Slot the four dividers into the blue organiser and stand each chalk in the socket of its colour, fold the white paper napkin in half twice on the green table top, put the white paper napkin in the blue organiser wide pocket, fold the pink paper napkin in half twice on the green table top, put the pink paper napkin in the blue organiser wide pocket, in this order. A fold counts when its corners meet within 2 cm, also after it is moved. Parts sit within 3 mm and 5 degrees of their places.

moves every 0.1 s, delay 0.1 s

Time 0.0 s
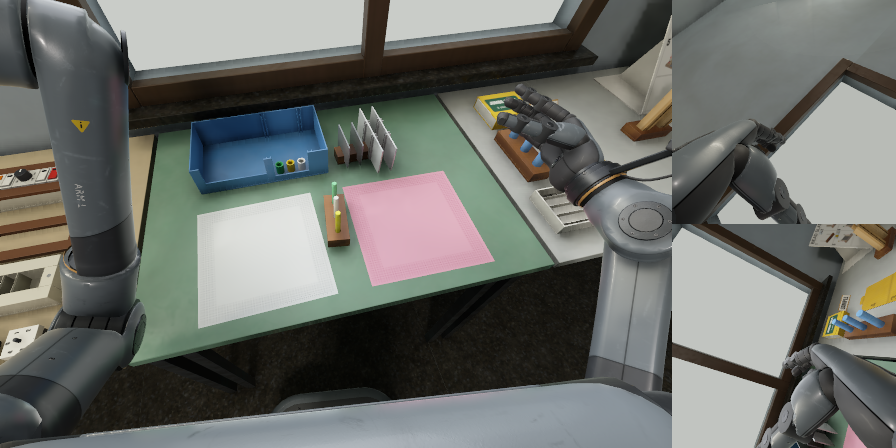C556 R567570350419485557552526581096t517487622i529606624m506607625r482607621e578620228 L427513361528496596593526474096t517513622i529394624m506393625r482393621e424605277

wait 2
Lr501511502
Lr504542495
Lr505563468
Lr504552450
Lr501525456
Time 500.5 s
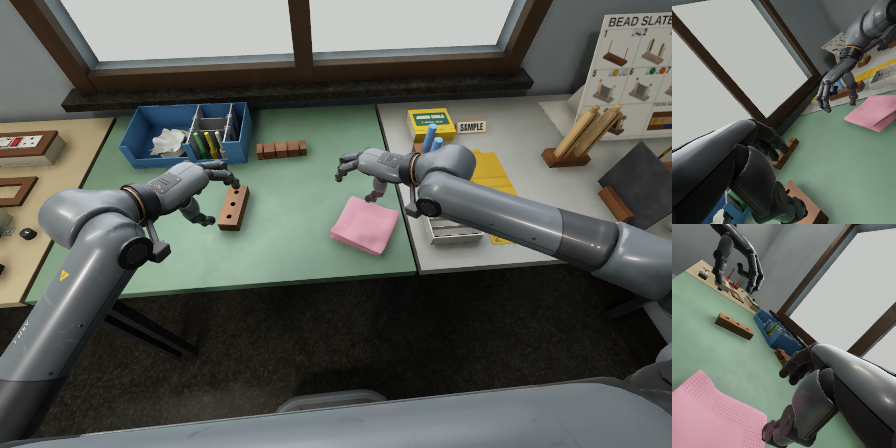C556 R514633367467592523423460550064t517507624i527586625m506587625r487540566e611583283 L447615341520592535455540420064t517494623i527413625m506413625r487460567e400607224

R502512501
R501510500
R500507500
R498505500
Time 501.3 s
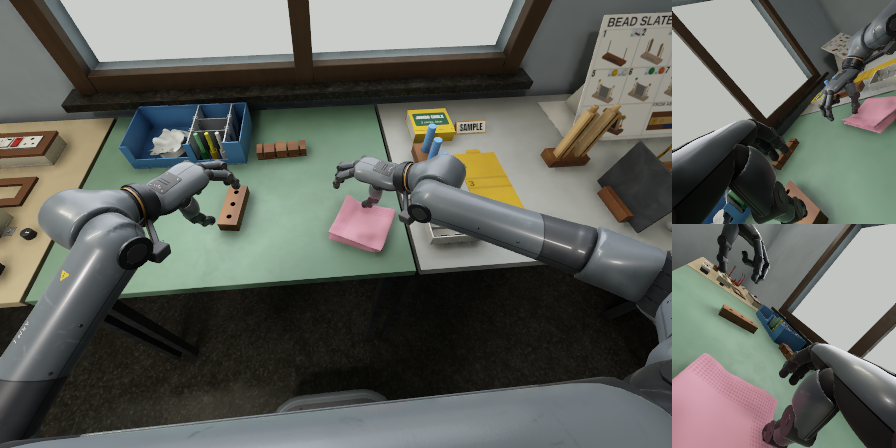C556 R511639369467592523423460550064t516507624i527586625m506587625r487540566e606587285 L447615341520592535455540420064t517494623i527413625m506413625r487460567e400607225

R472503503
R471503501500501501500t501499500
R472503498
R472503496t502499500
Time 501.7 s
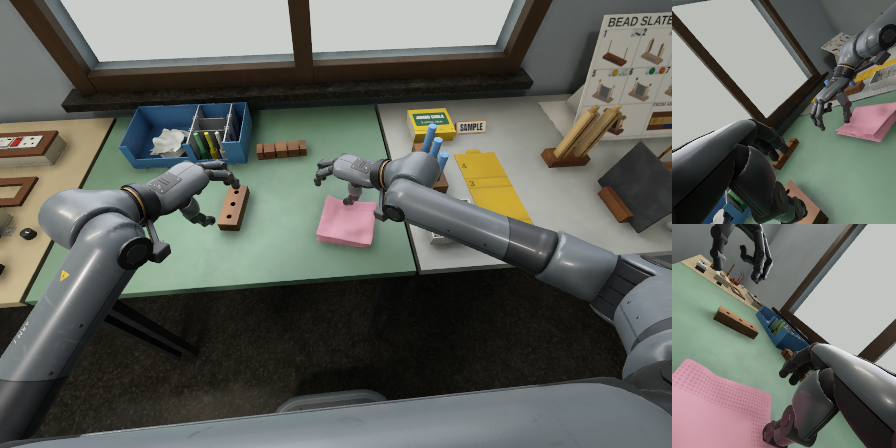C556 R500639371467592523424460551063t516507624i527586625m506587625r487540566e598595287 L447615341520592535455540420064t517494623i527413625m506413625r487460567e400607225

R472503494
R473503491
R474503488500501500500
R475503486
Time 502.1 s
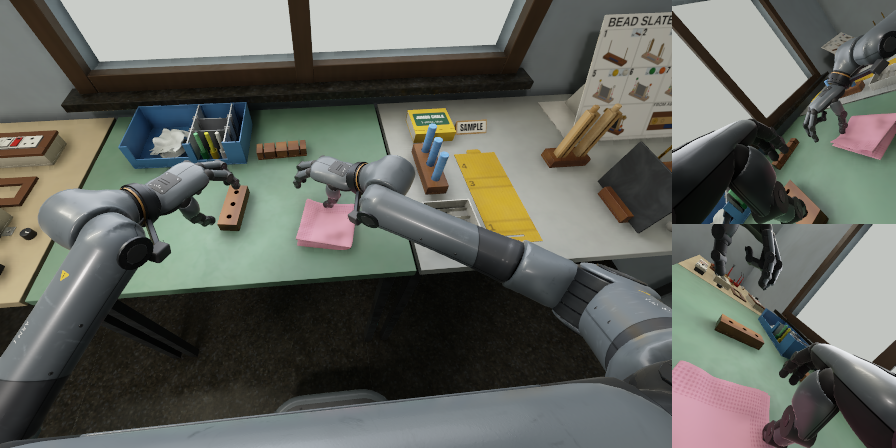C556 R488639368467592523424460551063t516507623i527586625m506587625r487540566e590601287 L447615341520592535455540420064t517494623i527413625m506413625r487460567e400607225

R476503484500501501500
R477503482t502498500
R479503481
R481503479500501500500
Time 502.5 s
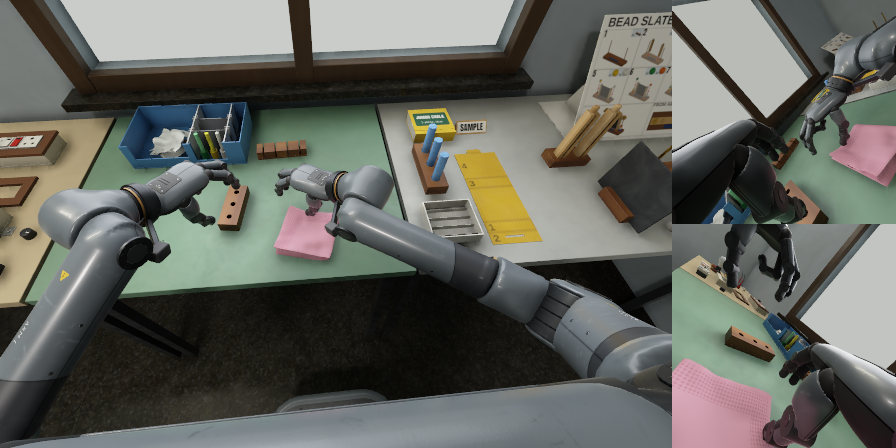C556 R478640362468592523424460552063t516507623i527586625m506587625r487540566e582608283 L447615341520592535455540420064t517494623i527413625m506413625r487460567e400607225

R484503479
R487503481t502497500
R493503488
hold
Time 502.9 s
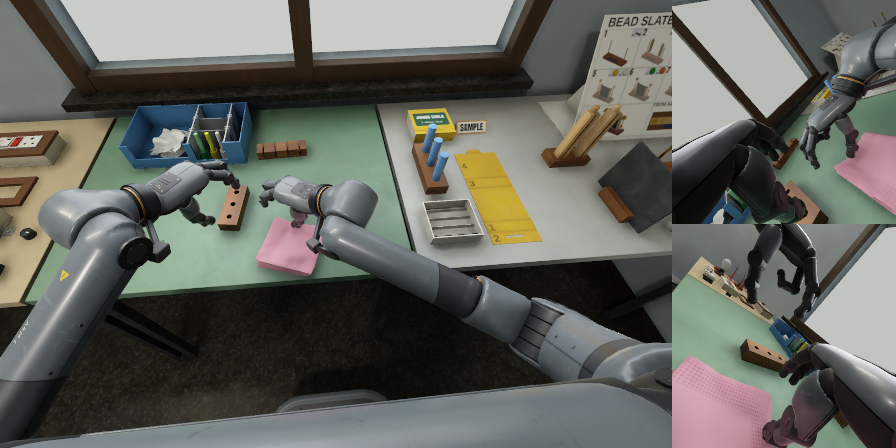C556 R471640353468592523424461552063t517508623i527586625m506587625r487540566e578613278 L447615341520592535455540420064t517494623i527413625m506413625r487460567e400607225

R500503499
Rt502496500
R500503499500499501500
R504503499500494500500
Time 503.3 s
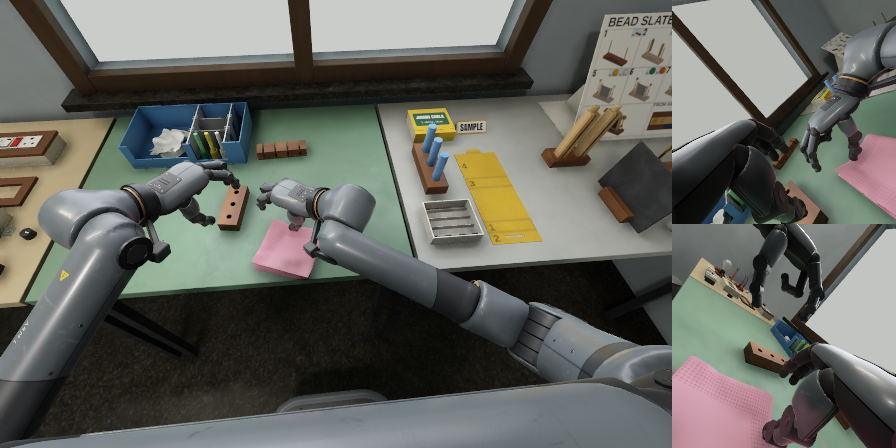C556 R471640352468592523424460552063t517508623i527586625m506587625r487540566e577613278 L447615341520592535455540420064t517494623i527413625m506413625r487460567e400607225

R509503498500488500500t502495500
R513503498500484500500
R514503498500483500500
R515503498500483500500t499494500
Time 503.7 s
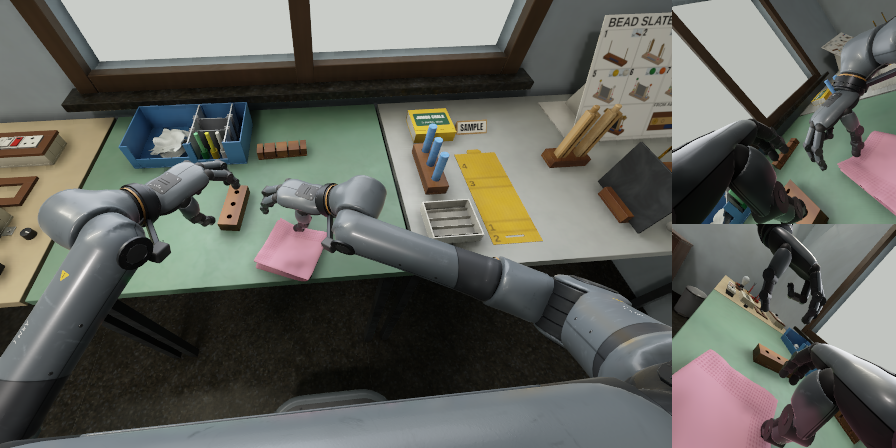C556 R474640351464592518416460537062t520508624i527586625m506587625r487540566e585605285 L447615341520592535455540420064t517494623i527413625m506413625r487460567e400607225

R515503498499483500500t498494500
R517504499499484500500t497493500e514451530
R518504500499485500500e508466518
R516503498499484500500t497492500
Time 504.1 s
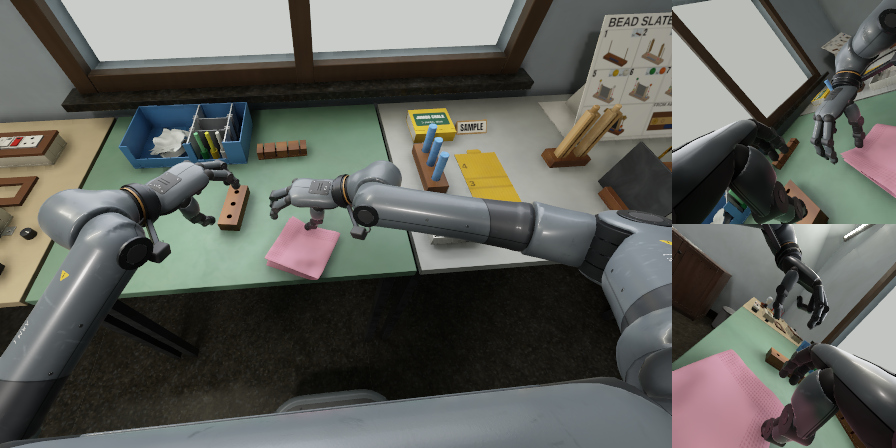C556 R480639350461592509410460517061t519510624i527586625m506587625r487540566e594585298 L447615341520592535455540420064t517494623i527413625m506413625r487460567e400607225

R513503497500485500500t497490500
R508502498500490500500t497490499
R504503499t498490499
hold
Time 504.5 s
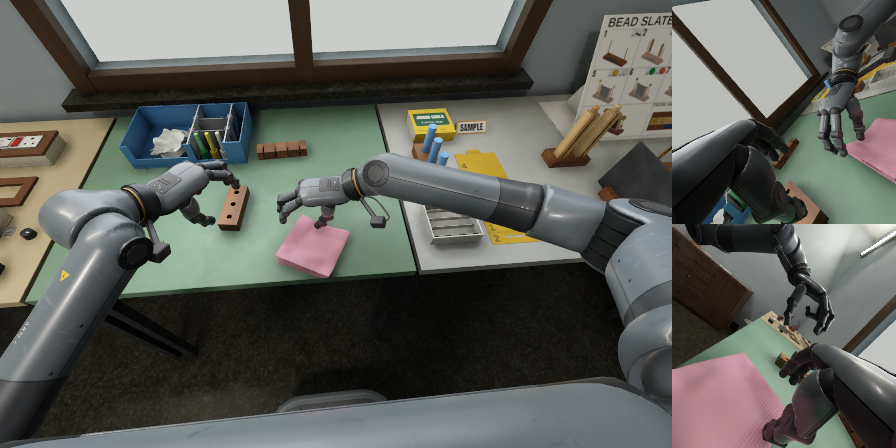C556 R484639349460592502408460502063t516507624i527586625m506587625r487540566e594582300 L447615341520592535455540420064t517494623i527413625m506413625r487460567e400607225

hold
Rt500492499
hold
R501500500
R501495499t501493499
R501484498
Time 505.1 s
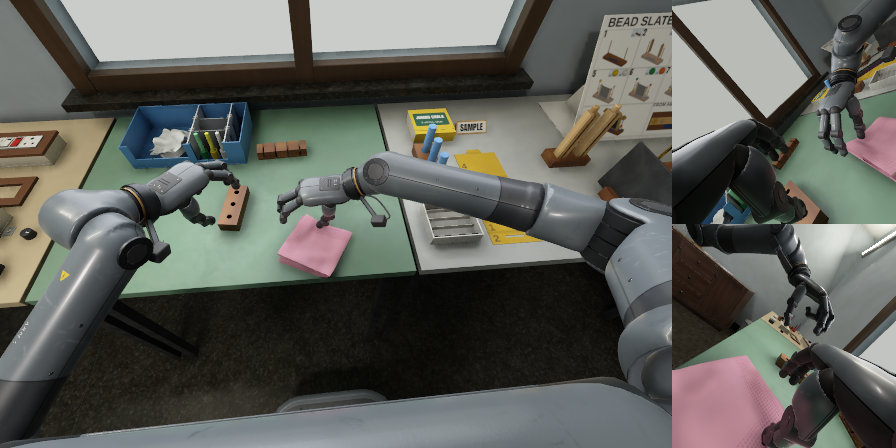C556 R484639349460592502408460501068t516502623i527586625m506587625r487540566e594582300 L447615341520592535455540420064t517494623i527413625m506413625r487460567e400607225

R501476497500502501500t501501500
R502480492500507500500t500506501
R503489485500511499500t500507501
R503493481500513500500
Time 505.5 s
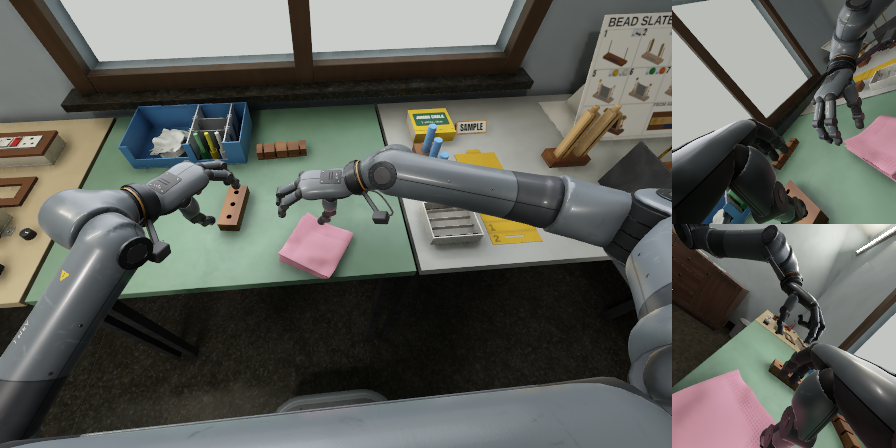C556 R485631347461592504408461508068t517503623i527586625m506587625r487540566e598577300 L447615341520592535455540420064t517494623i527413625m506413625r487460567e400607224

R502494479500513501500e515516477
R501496477500514501500
R502498478500516501500
R504499477500518501500
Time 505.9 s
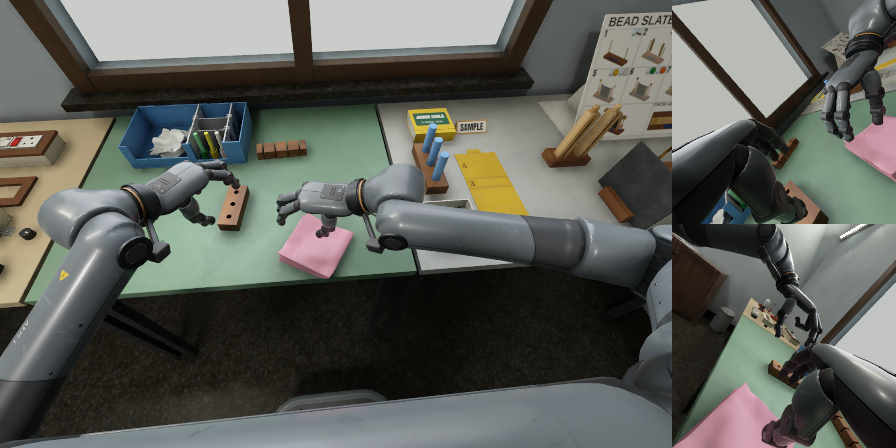C556 R486629338462592512412460526064t517506624i527586625m506587625r487540566e605582291 L447615341520592535455540420064t517494623i527413625m506413625r487460567e400607224

R504501475500519500500
R504507479501517500500
R503515485501513500500
R502519492500508499500
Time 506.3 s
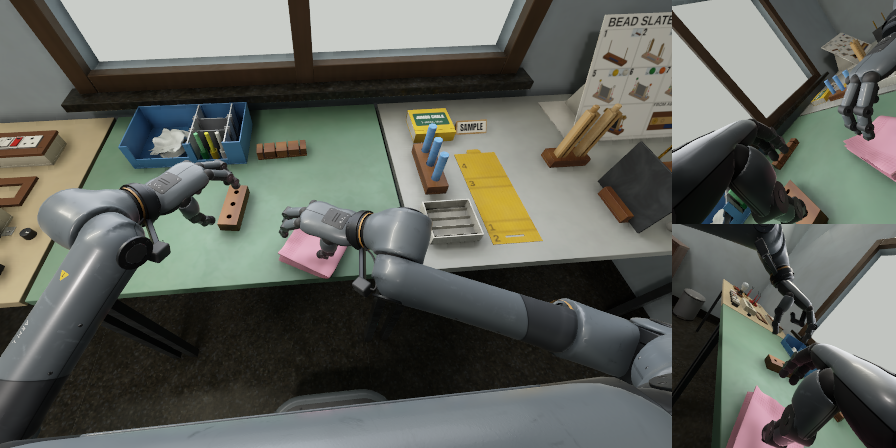C556 R488631328466592521421460546064t517506624i527586625m506587625r487540566e603602269 L447615341520592535455540420064t517494623i527413625m506413625r487460567e400607225

R501518497
R500515500
R500513500
R500508500
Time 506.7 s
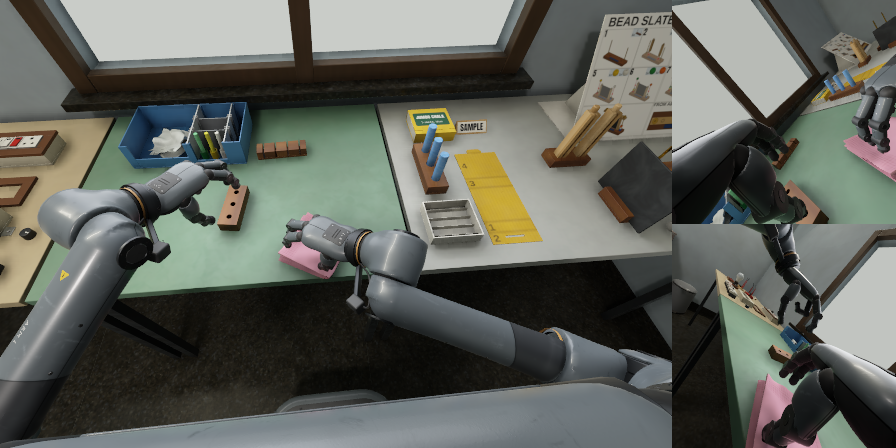C556 R488638327467592522423461550064t517506624i527586625m506587625r487540566e600608260 L447615341520592535455540420064t517494623i527413625m506413625r487460567e400607224

R500505500
R507503503
R516502506
R521502510
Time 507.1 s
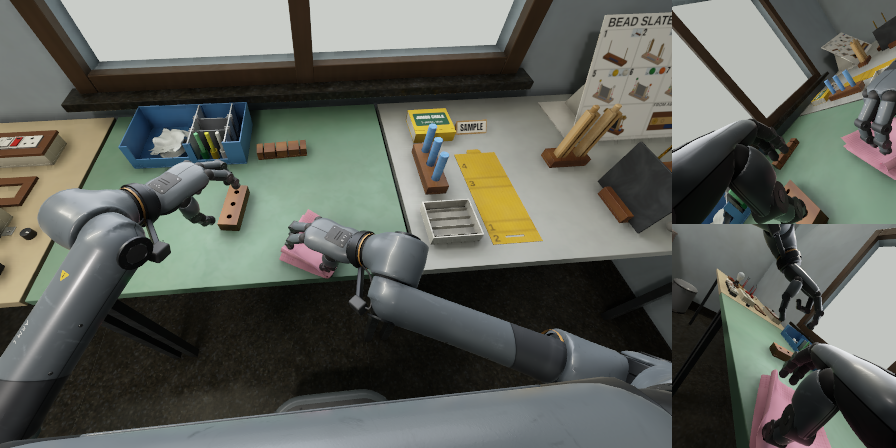C556 R490640328467592522423461550062t517508624i527586625m506587625r487540566e600608260 L447615341520592535455540420064t517494623i527413625m506413625r487460567e400607225

R524502513
R524501516t500497499
R523501517
R520501519
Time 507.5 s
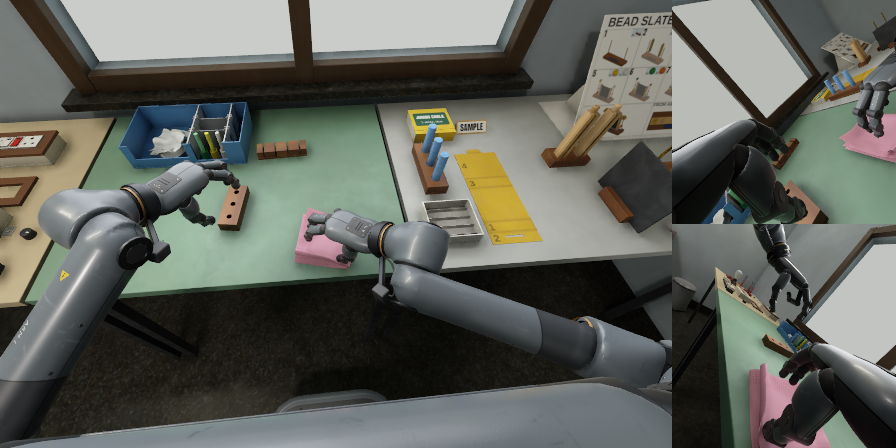C556 R499640333467592522423460550062t517508624i527586625m506587625r487540566e607601262 L447615341520592535455540420064t517494623i527413625m506413625r487460567e400607225

R519501521t499497500
R517501522
R515501523
R512501523t498497500
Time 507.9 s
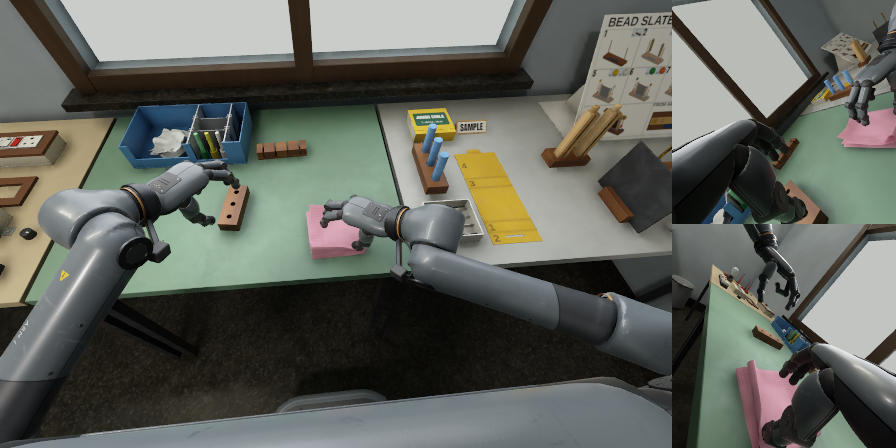C556 R507640342467592522423460550063t518507623i527586625m506587625r487540566e612594267 L447615341520592535455540420064t517494623i527413625m506413625r487460567e400607225

R510501521
R506501514
hold
R501502501
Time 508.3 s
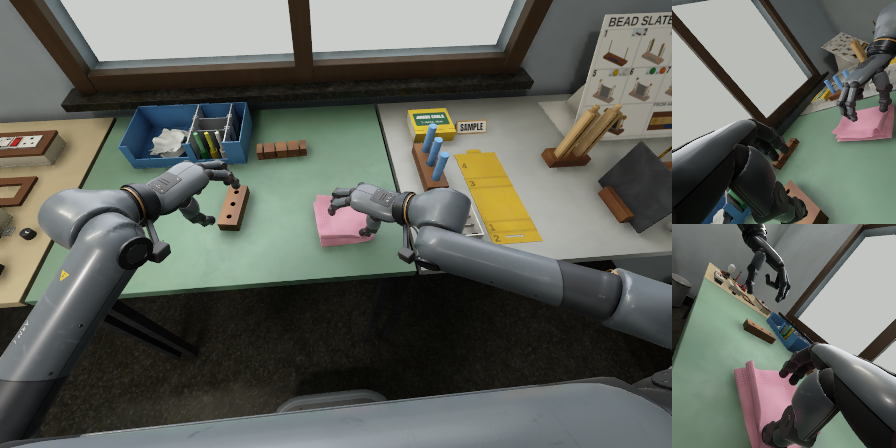C556 R510639349467592522423460550065t517506623i527586625m506587625r487540566e613588272 L447615341520592535455540420064t517494623i527413625m506413625r487460567e400607224

hold
Rt499499500
R500499500
R500494500
R499484500
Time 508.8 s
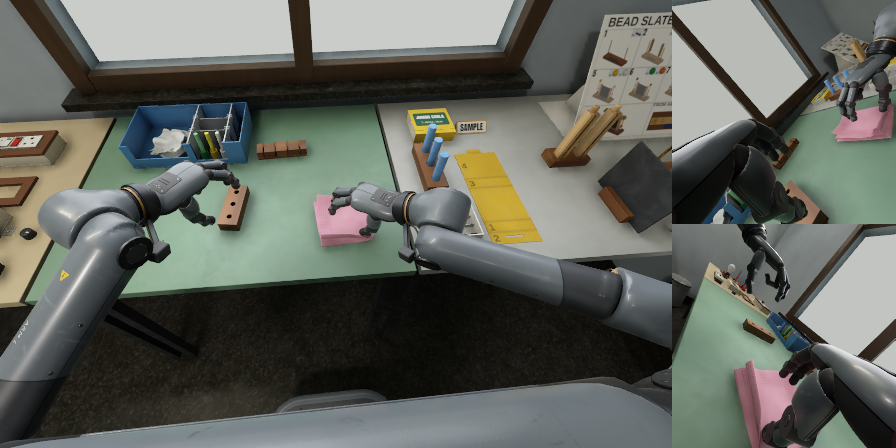C556 R510639349468592522423461550064t516506623i527586625m506587625r487540566e613588272 L447615341520592535455540420064t517494623i527413625m506413625r487460567e400607225

R496475500t500501500
R484476501t501501500
R470483503
R464492503t501501500
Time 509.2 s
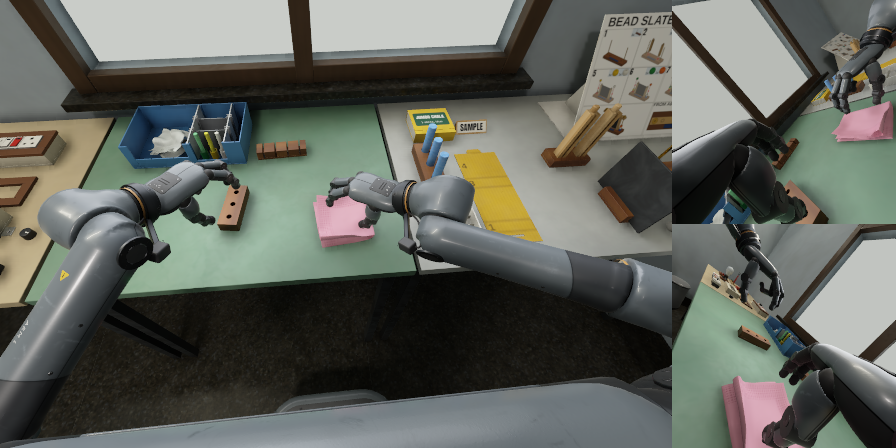C556 R506630350467592523423460550065t516506623i527586625m506587625r487540566e611588276 L447615341520592535455540420064t517494623i527413625m506413625r487460567e400607225

R465497503
R472499503
R478499502
R487500501
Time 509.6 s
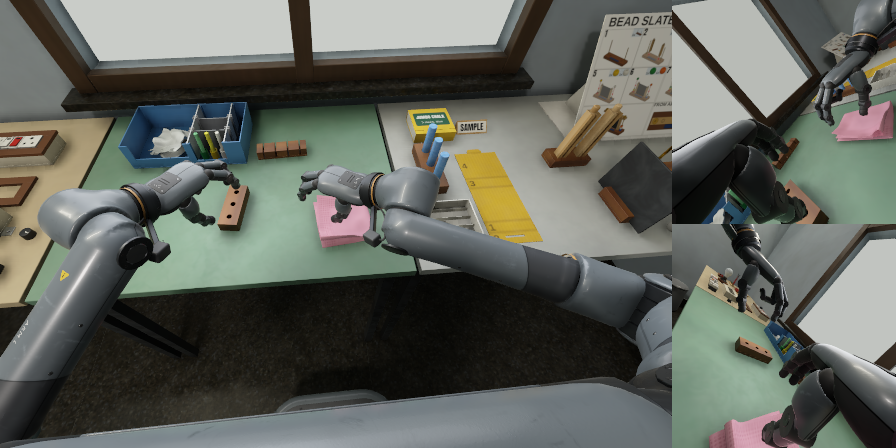C556 R493629351467592522423461550064t517506623i527586625m506587625r487540566e603594280 L447615341520592535455540420064t517494623i527413625m506413625r487460567e400607224

hold
hold
hold
hold
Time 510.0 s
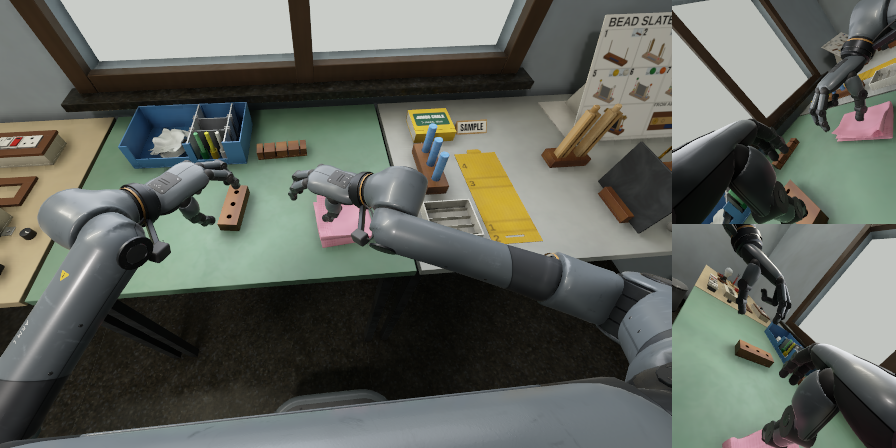C556 R490629351467592522423460550064t517506623i527586625m506587625r487540566e601596282 L447615341520592535455540420064t517494623i527413625m506413625r487460567e400607224

R500505495
R501509490
R501510489
R501508491
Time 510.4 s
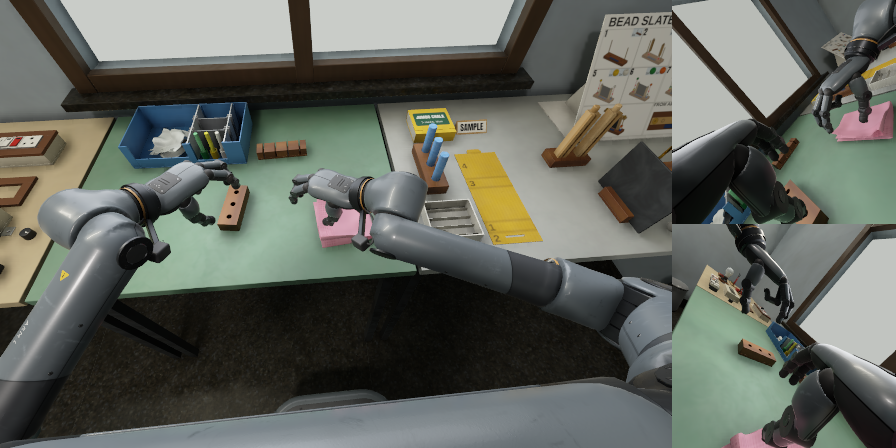C556 R490631349467592523423460550064t517506623i527586625m506587625r487540566e601598280 L447615341520592535455540420064t517494623i527413625m506413625r487460567e400607224

R501506492
R502505492
R502504492
R501504492
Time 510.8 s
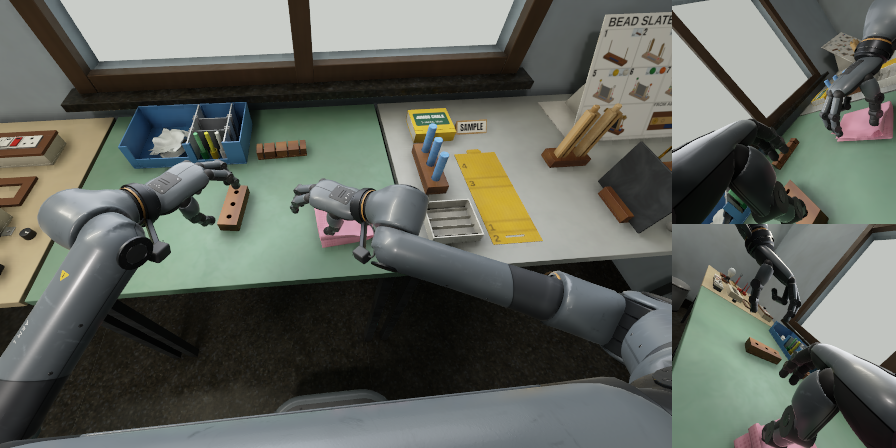C556 R491634345467592523423460550064t517506623i527586625m506587625r487540566e601600276 L447615341520592535455540420064t517494623i527413625m506413625r487460567e400607224

R501505493
R501506493
R501507494
R501507496
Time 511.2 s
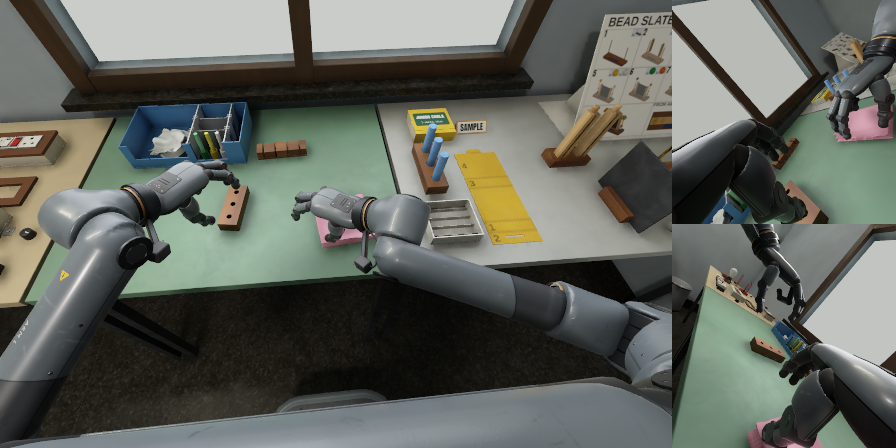C556 R491636342467592522423460550064t517506623i527586625m506587625r487540566e602601273 L447615341520592535455540420064t517494623i527413625m506413625r487460567e400607224

R500507499
R500506500
R500505501
R500504500
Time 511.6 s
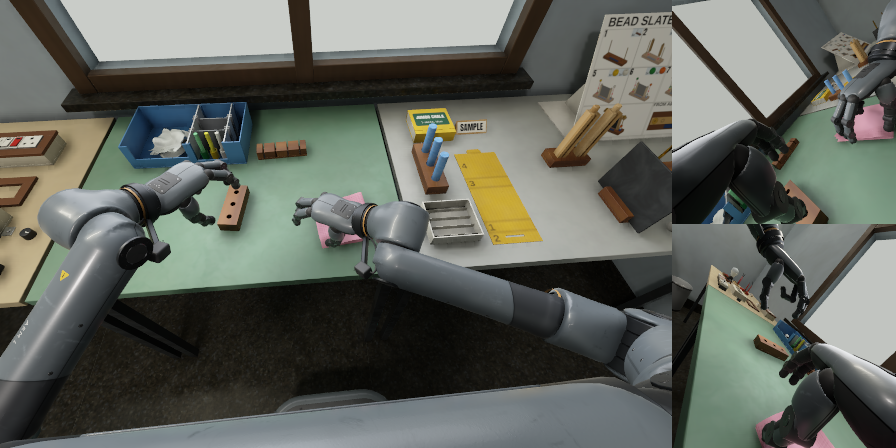C556 R492639341467592522423460550064t517506623i527586625m506587625r487540566e602602272 L447615341520592535455540420064t517494623i527413625m506413625r487460567e400607224

R500502500
R500499500
R499489502
R498479507
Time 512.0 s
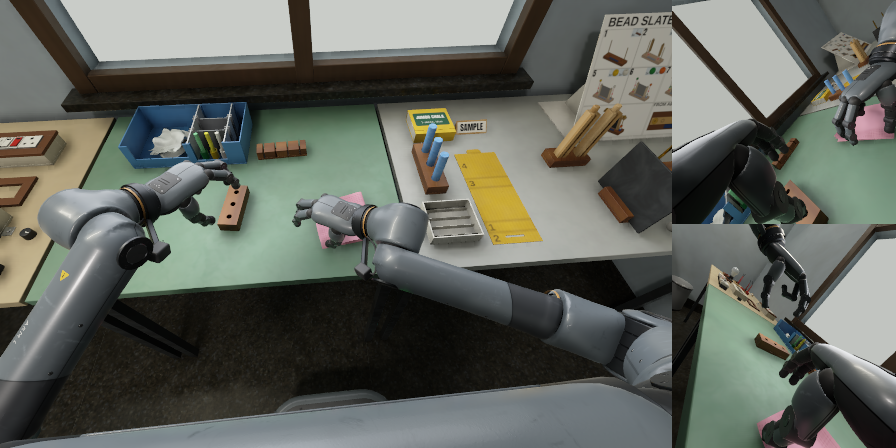C556 R492640341467592522423460550064t517507623i527586625m506587625r487540566e601602272 L447615341520592535455540420064t517494623i527413625m506413625r487460567e400607225

R495478521
R491484536
R489491545
R489496543e484486533
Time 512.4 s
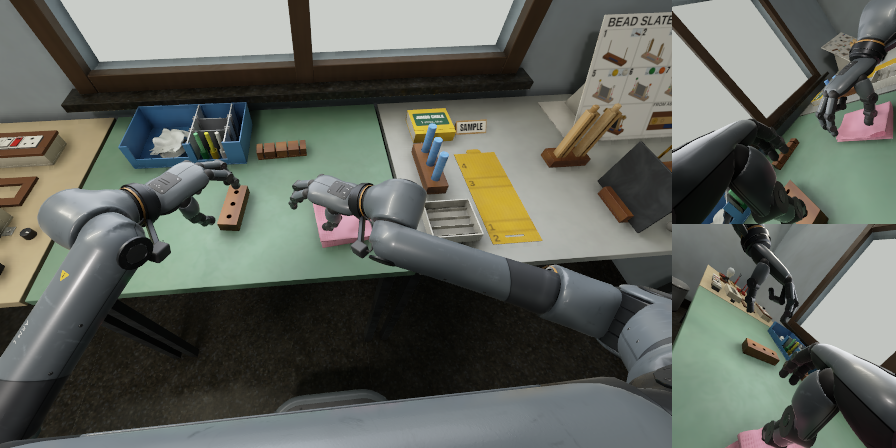C556 R489632350467592523423460550064t517507623i527586625m506587625r487540566e599598281 L447615341520592535455540420064t517494623i527413625m506413625r487460567e400607225

R493498527e490490521
R498498510501500501500
hold
hold
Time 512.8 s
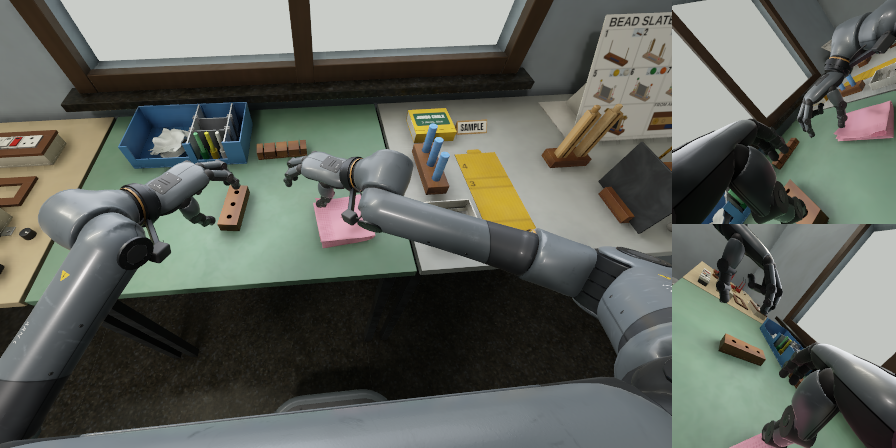C556 R486630362467592522423460550064t517507623i527586625m506587625r487540566e595594290 L447615341520592535455540420064t517494623i527413625m506413625r487460567e400607224

hold
hold
R496505512
R494509523
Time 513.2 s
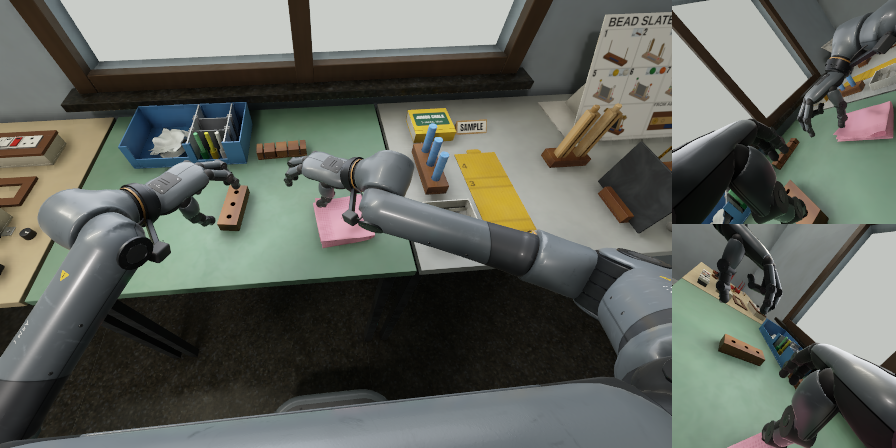C556 R486630362467591523424460550064t517507623i527586625m506587625r487540566e595594289 L447615341520592535455540420064t517494623i527413625m506413625r487460567e400607224

R495514520
R497516509
R500515502
R500510500
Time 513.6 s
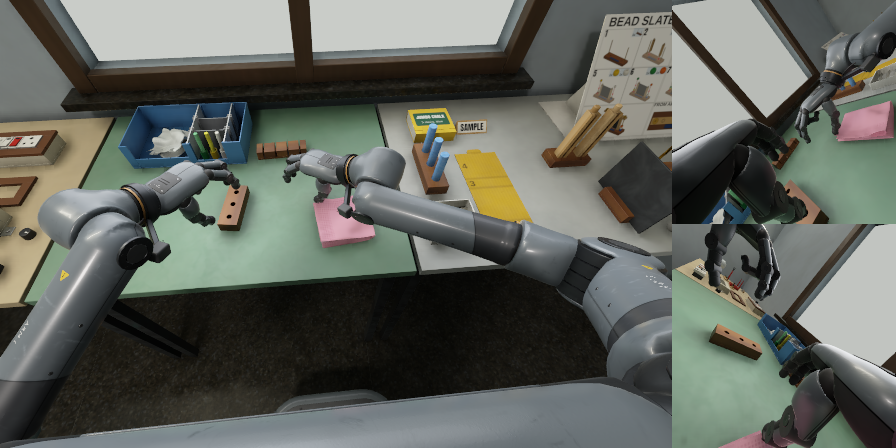C556 R484636369467591523423460550064t517507623i527586625m506587625r487540566e591594293 L447615341520592535455540420064t517494623i527413625m506413625r487460567e400607224

R500507500
R500505500
R500503500
hold
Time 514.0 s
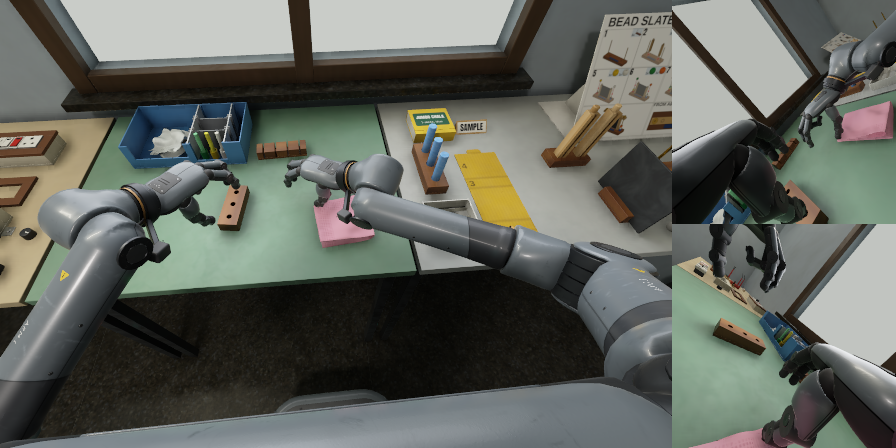C556 R484639369467591523424459550064t517507623i527586625m506587625r487540566e589596293 L447615341520592535455540420064t517494623i527413625m506413625r487460567e400607224

hold
R500499500
R500490500
R502480499499501499500
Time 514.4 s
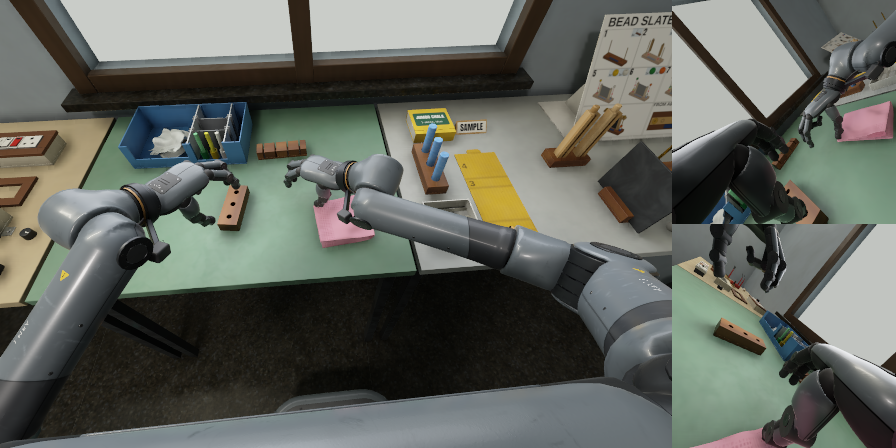C556 R484639369467592523423460550063t517507623i527586625m506587625r487540566e589596293 L447615341520592535455540420064t517494623i527413625m506413625r487460567e400607224

R509477493495506496500
R516481485490510492500
R521489481487513489500
R523496480485515487500
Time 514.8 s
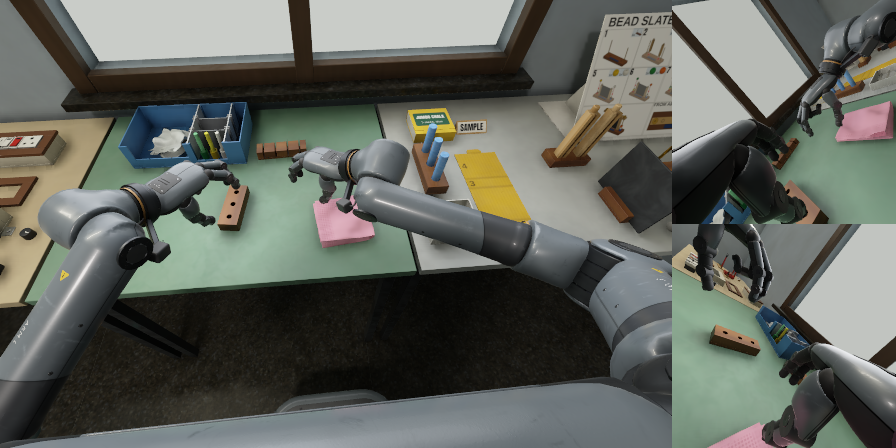C556 R489631365476596517426471561064t517507623i527586625m506587625r487540566e593594292 L447615341520592535455540420064t517494623i527413625m506413625r487460567e400607225

R524500480484516487500
R524501480484516487500
R523501480484516487500
R523501481485515487500
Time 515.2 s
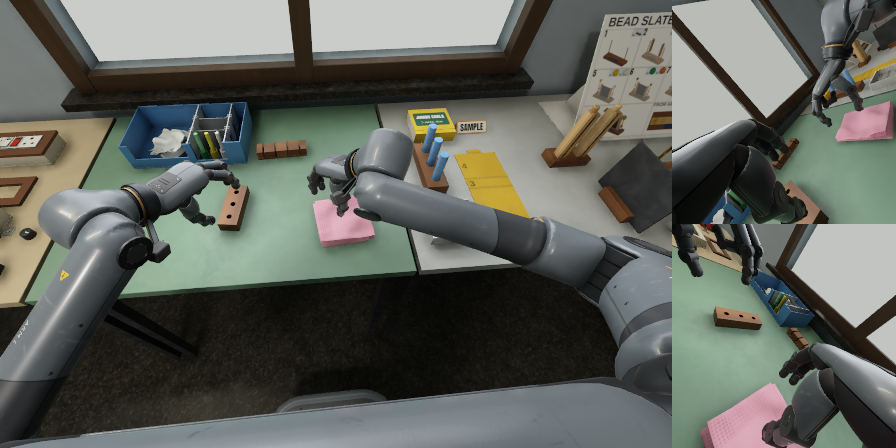C556 R500630356496600498441499581064t517507623i527586625m506587625r487540566e595592292 L447615341520592535455540420064t517494623i527413625m506413625r487460567e400607224

R521500483486513488500
R518501485488511490500
R515501488490509492500
R511501491493507494500
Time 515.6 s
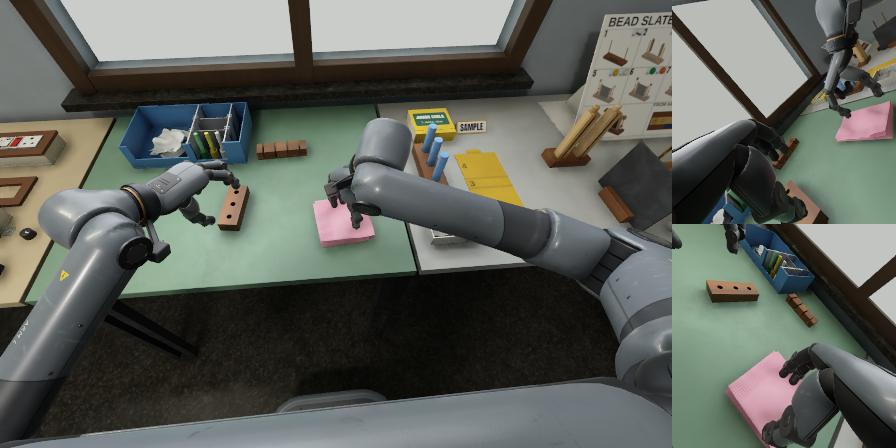C556 R509631348509597479459523588064t517507623i527586625m506587625r487540566e595589294 L447615341520592535455540420064t517494623i527413625m506413625r487460567e400607224

R506500495496504496500
hold
hold
hold
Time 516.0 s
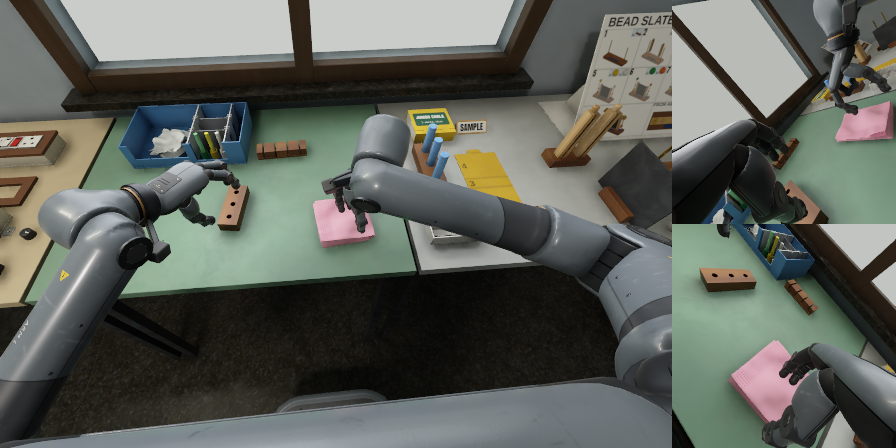C556 R511631346512596473464529589064t517507623i527586625m506587625r487540566e595589295 L447615341520592535455540420064t517494623i527413625m506413625r487460567e400607224

R500510500e501500499
R500520500
R500521500
R499516499
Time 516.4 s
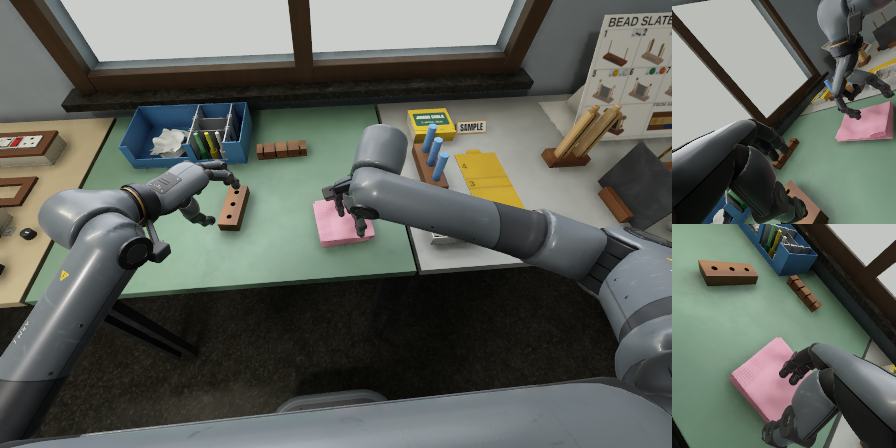C556 R511636346512595473464530589064t517507623i527586625m506587625r487540566e595589295 L447615341520592535455540420064t517494623i527413625m506413625r487460567e400607224

R500510500
R500508500
R500506500
R500504500
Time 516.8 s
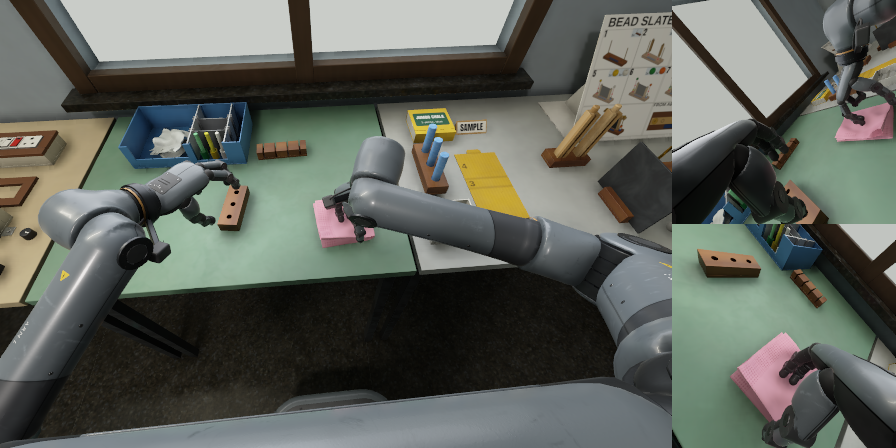C556 R511640346512596473464529589063t517507623i527586625m506587625r487540566e594591293 L447615341520592535455540420064t517494623i527413625m506413625r487460567e400607224

hold
Ri500502500m500501500
hold
R500503499i500503500m500502500
L501501499501499499500
L505505491505497494500
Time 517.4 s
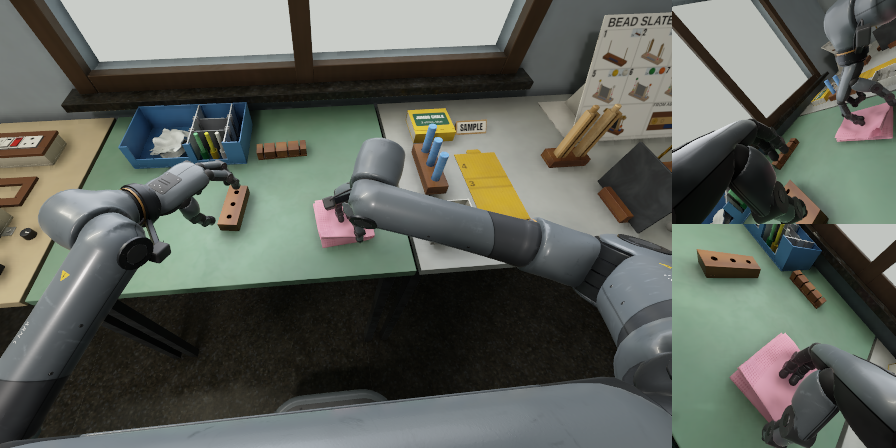C556 R511641346512596474464528589063t517507623i527585625m506586624r487540566e594591293 L447615341520592535455540420064t517494623i527413625m506413625r487460567e400607225

R500502498499499500500 L510510481510495488500
R499502494499493500500i500504499 L514514472514492483500
R497502489499485500500m500502500 L516516467517489480500
R495502485499480499500i500503500 L518517464519487479500
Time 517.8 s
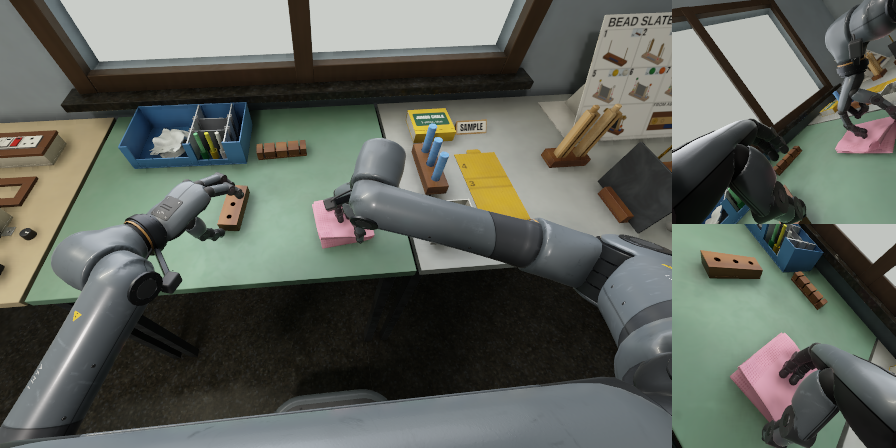C556 R511640345513596475461528587064t517507623i527587625m506587624r487540566e595591293 L451618334531582548468557424064t517494623i527413625m506413625r487460567e410610208

R495502484499478499500 L520518462520486480500
R494502484499477500500 L524520461519487484500
R493502485498477500500 L528522459517490489500
R493502485499477499500m500500501 L531522458515495496500
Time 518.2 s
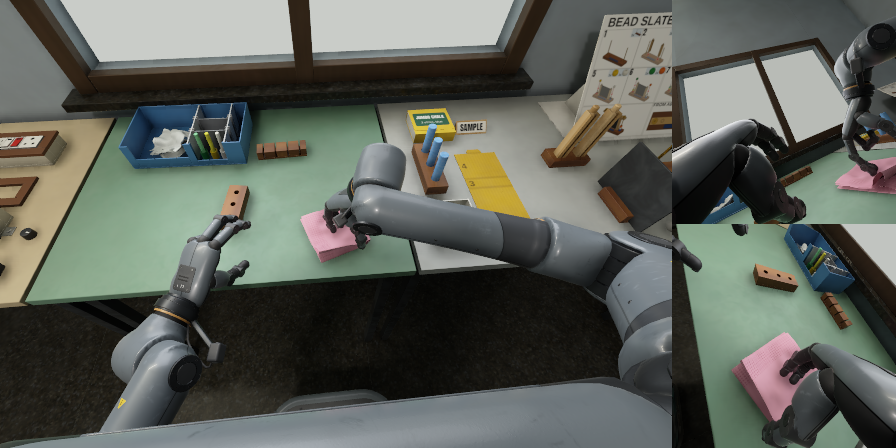C556 R509640340520596480436528571065t517507623i527589624m506588624r487540566e596589293 L460624320538554575502581441064t517494623i527413625m506413625r487460567e423603185

R493503485499477499500i500500501 L533522460513499501500
R493503485499477499500 L534524465512503504500
R493503486499477499500i500499500m500499500 L534527471513506504500
R492503486499477499500 L530529482513509502500
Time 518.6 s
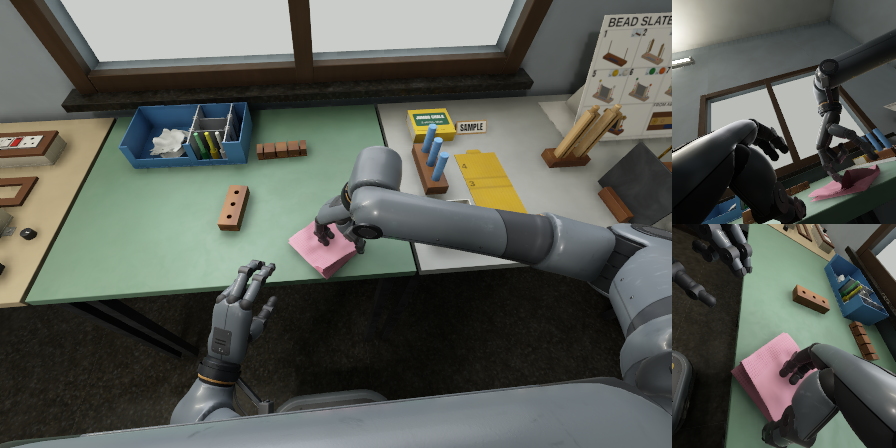C556 R506640334526596487416529547064t517507623i527588625m506588625r487540566e597587295 L473633304535537586505591459064t517494623i527413625m506413625r487460567e419599183

R491503486498477499500 L525529493513511501500
R490502487498477499500i500502500 L519526500511511501500
R490502488499478500500m500501500 L513520502508510500500
R492502489499481500500i500503500m500502500 L507511502504506500500
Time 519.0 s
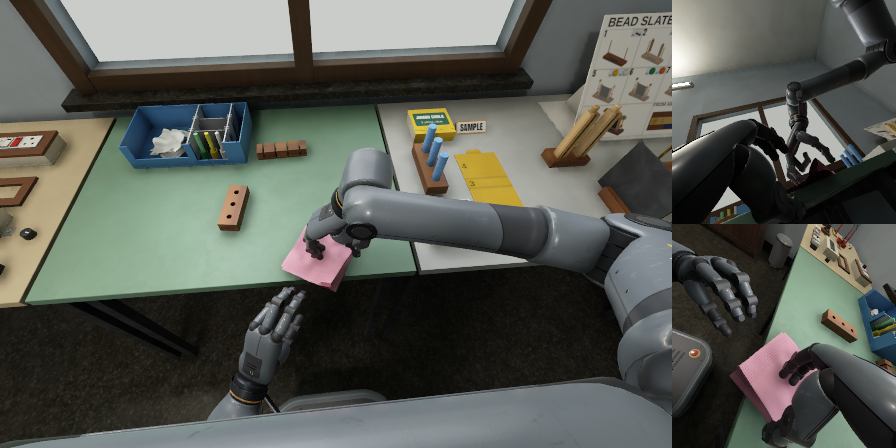C556 R502640329530595496406530517062t517507623i527585625m506586625r487540566e595585298 L485644298546522586499597476064t517494623i527413625m506413625r487460567e416608196

R494502490499485499500
R497502494500491499500i500504500
R499502497m500502500 L500500500
hold
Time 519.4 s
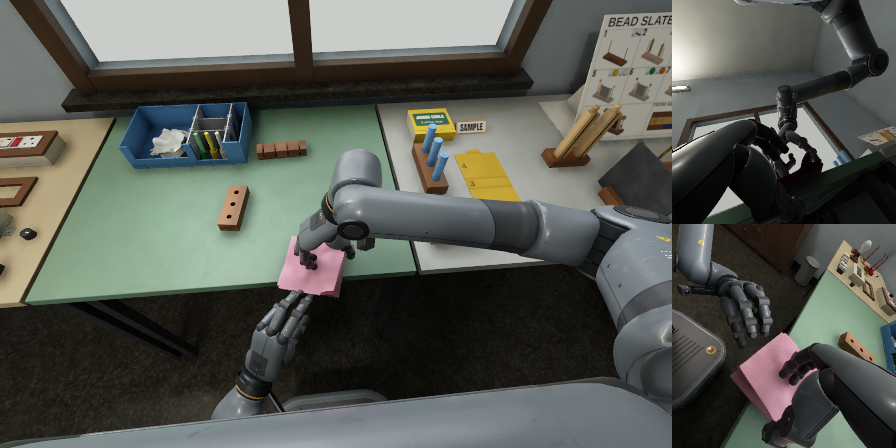C556 R500640326530596502405530496063t517507623i527586625m506587625r487540566e592585300 L487646299550518585498598480064t517494623i527413625m506413625r487460567e416610201

hold
R500502498
R500502496i500504499
R501502495
R501502495i500504499
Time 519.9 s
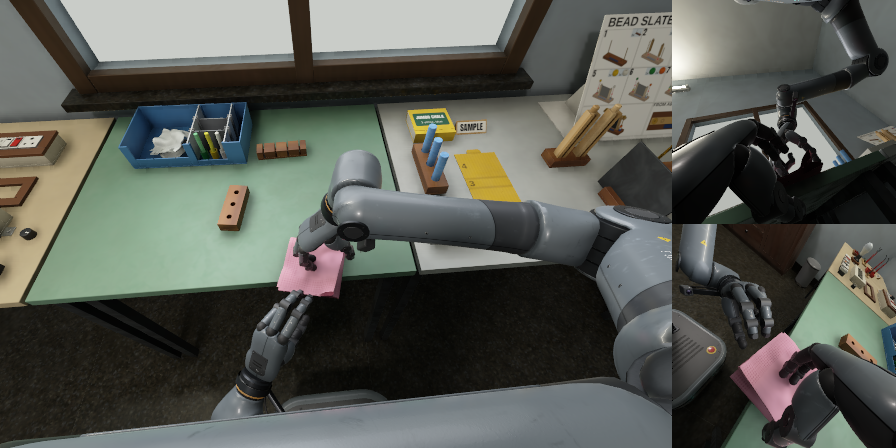C556 R499640325529596502405529496064t517507623i527587624m506587624r487540566e593585299 L487646299550519584498598480064t517494623i527413625m506413625r487460567e416610200

Ri500503500
R501500498
R501496499
R501490500
